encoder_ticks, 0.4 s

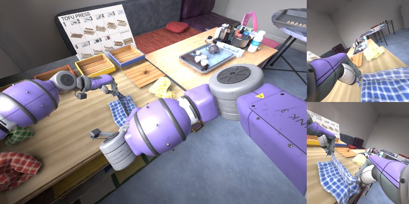R joints 104 1 -117 107 23 -105 146, 456 71 81, 37 12 -92, 85 -44 29, 0, tips 11 52 122, 22 48 125, 3 53 129, -13 47 122. L joints 74 47 -56 78 96 -36 -31, 612 179 80, 12 -31 -94, -76 59 -29, 0, tips 13 -47 123, 23 -50 126, 4 -44 124, -12 -47 122. Torso joints 404. Base. Head 0 50. Camera 172 0 540, 64 0 -77, 0 -100 0
3232,2065,722,3271,2307,856,3713,0,11,52,122,22,48,125,3,53,129,-13,47,122,2894,2580,1413,2933,3144,1635,1696,0,13,-47,123,23,-50,126,4,-44,124,-12,-47,122,404,0,0,2048,2049,2617

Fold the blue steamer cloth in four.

3131,2012,714,3176,2204,798,3695,0,21,86,100,18,23,111,6,34,118,-13,47,122,2790,2573,1493,2904,3259,1681,1517,0,21,-83,99,18,-23,111,6,-34,118,-12,-48,122,405,0,0,2048,2048,2617
